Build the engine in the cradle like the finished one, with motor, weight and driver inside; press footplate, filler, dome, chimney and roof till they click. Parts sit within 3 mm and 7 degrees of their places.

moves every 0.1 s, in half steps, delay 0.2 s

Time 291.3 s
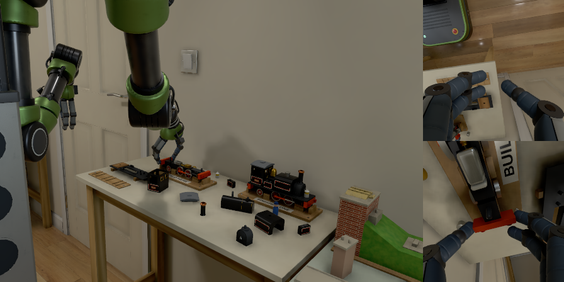C514 R462599565478596518422494437048t500466646i512535647m488528646e465533458 L379564543500600500442500582020t500519646i512482647m488482647e385557457

Rt500505499i500491499m500499500
Rt500506499
R500500497i500490499m500498500
R499504498i500492499
R499508498t500504499i500494499
Rt500501500i500498500m500501500
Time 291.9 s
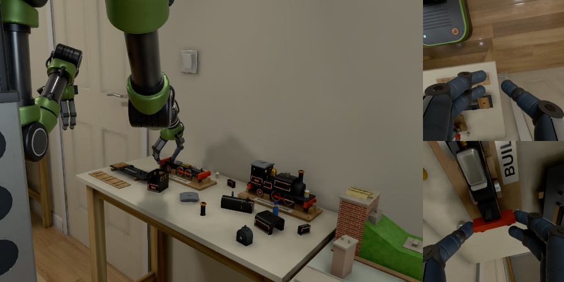C514 R462599565478596518422494437047t500466646i512534647m488527646e465533458 L379564543500600500442500582020t500519646i512482647m488482647e385557457

Rt500499500i500501500m500502500
R500498497t500497500i500502500m500504500
R500494497t500499500i500501500m500502500
R500478497t500498500i500501500m500502500
R495462496499500498500t500494500i500507500m500510500
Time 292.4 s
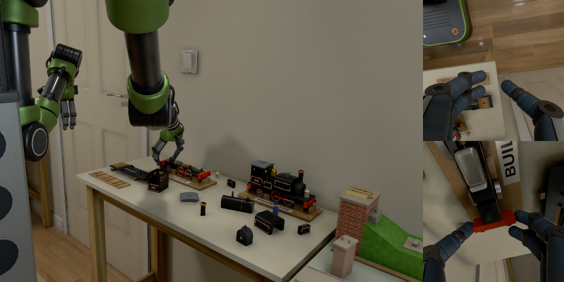C514 R462600565478596518422494437051t500465646i512536647m488529646e465532458 L379564543500600500442500582020t500519646i512482647m488482647e385557457

R473454487497496492500t500492500i500509500m500513500
R448456479493490487500i500506500m500511500
R419472467489486481500i500501500
R405488460485484479500
R395506457484482477500
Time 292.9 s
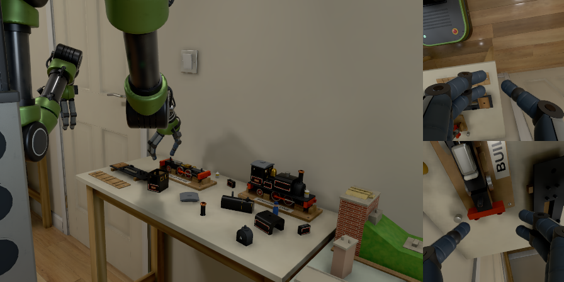C514 R457592563482597515424496435068t500457646i512543647m488541647e461533457 L379564543500600500442500582020t500519646i512482647m488482647e385557457

R399520459484482477500
R413532464486484481500i500500499
R433536472489488485500
R462526481
hold
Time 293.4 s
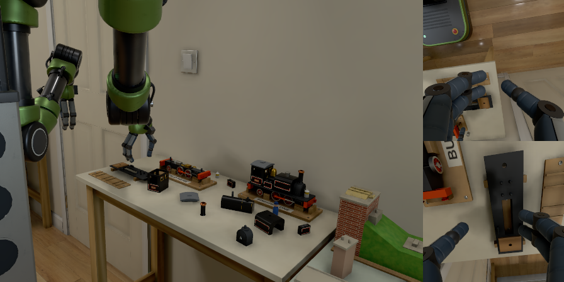C514 R436596554498600502433500426068t500457646i512542647m488542646e449530458 L379564543500600500442500582020t500519646i512482647m488482647e385557457

R496502495
hold
hold
R499518498
R499538498
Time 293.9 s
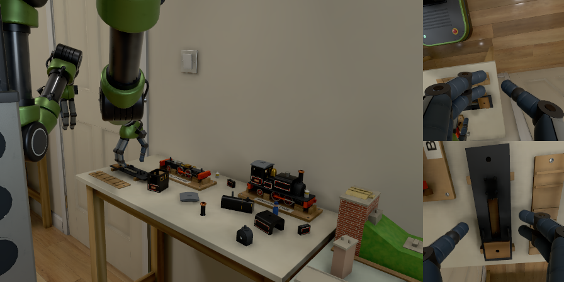C514 R433598553500600500434500425068t500457646i512542646m488542646e448529458 L379564543500600500442500582020t500519646i512482647m488482647e385557457

R499546498497500500500
R499538498t500504500i500496500m500496500
R500524497500500500500t500510500i500490500m500495500
R500512497i500495500m500495500
Rt500505499i500495500m500495500
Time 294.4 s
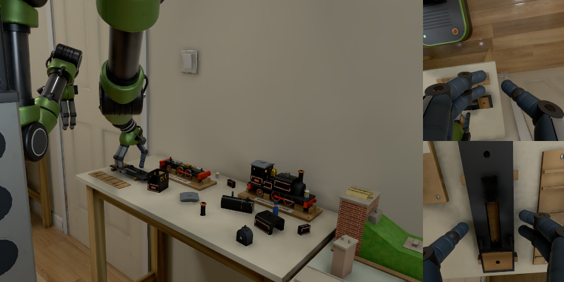C514 R432606553500600499434499425068t500457646i512542646m488541646e447526461 L379564543500600500442500582020t500519646i512482647m488482647e385557457

Rt500500499i500500501m500495500
Rt500501499i500499500m500499500
R500496497t500513498i500492499m500493499
R500486497t500524494i500483497m500485497
R500470497t500530491i500477495m500478495
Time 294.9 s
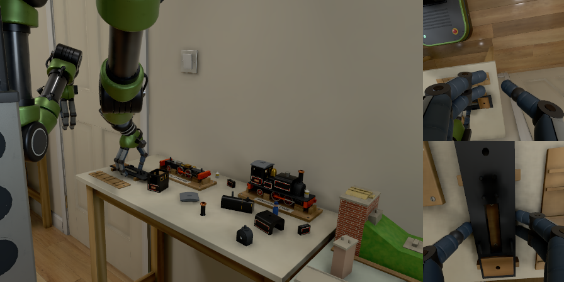C514 R432607553500600500434500425056t500463645i512537647m488536647e447525462 L379564543500600500442500582020t500519646i512482647m488482647e385557457

R500444497
R500428497i500476494m500476494
R500442497
R500468497
hold
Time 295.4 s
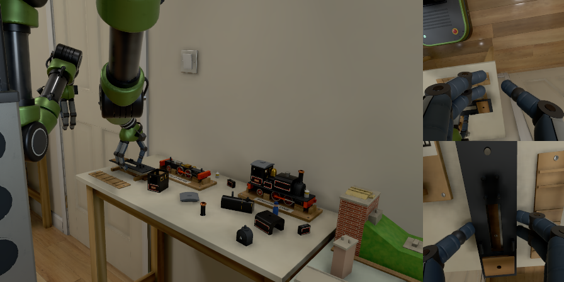C514 R432600553500600500434500425052t500467644i512536646m488536647e448528459 L379564543500600500442500582020t500519646i512482647m488482647e385557457

hold
hold
R525480487
R552464477501500502500
R580462464502500503500
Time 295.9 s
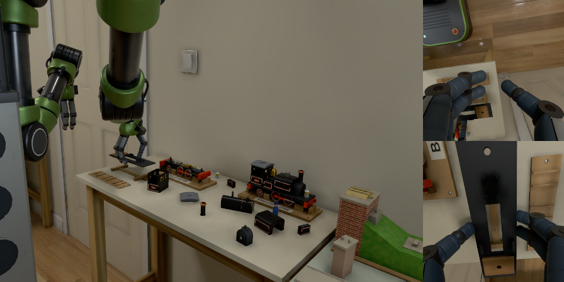C514 R432596553500600500434500425052t500467644i512536646m488536646e448529458 L379564543500600500442500582020t500519646i512482647m488482647e385557457

R594468459502500503500
R602480456502502503500
R603488458501502504500
R603496458
R600502457501500502500
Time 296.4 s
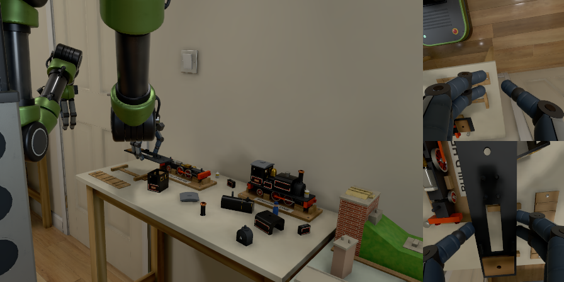C514 R453589545497600501434499425052t500467644i512536646m488536646e459541446 L379564543500600500442500582020t500519646i512482647m488482647e385557457

R590510460501500502500
R574514466
R546510479501500502500
R522504489
hold
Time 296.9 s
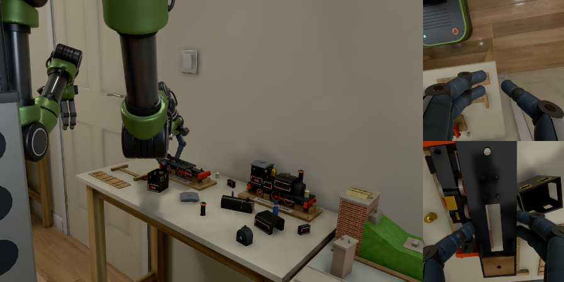C514 R470591538495600502434498425052t500467644i512536646m488536646e466546439 L379564543500600500442500582020t500519646i512482647m488482647e385557457

hold
hold
R528502529
R555504556
R560506563
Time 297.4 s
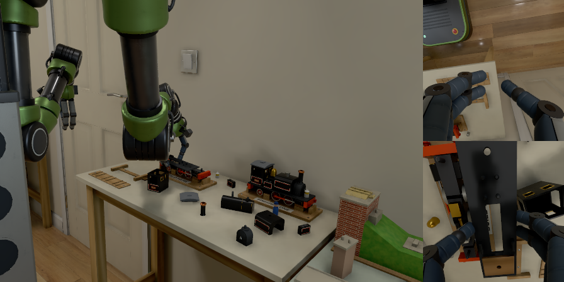C514 R473592538495600502434499425052t500467644i512536646m488536646e467546438 L379564543500600500442500582020t500519646i512482647m488482647e385557457

R543506546
R521506522
R509506506
R502506499
R500506497
